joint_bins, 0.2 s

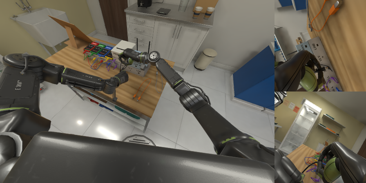R joints 56 2 -50 60 103 -40 -54, 574 174 201, 8 68 -73, 29 68 67, 0, tips 18 39 107, 20 51 109, 7 46 63, -10 43 56, -22 42 51. L joints 86 43 -123 114 -3 -59 30, 541 193 95, 73 50 -47, -47 86 18, 0, tips 17 -35 106, 19 -55 107, 7 -44 65, -10 -41 58, -21 -40 52. Torso joints 469. Base. Head 7 57. Camera 94 10 605, 54 7 -84, 12 -99 0

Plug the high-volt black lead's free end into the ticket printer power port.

128 128 128 128 128 128 128 1 128 128 128 128 128 128 128 128 128 128 128 128 128 128 128 128 128 128 128 128 128 128 0 128 126 126 128 130 126 128 128 127 128 127 127 128 128 128 128 128 128 128 128 128
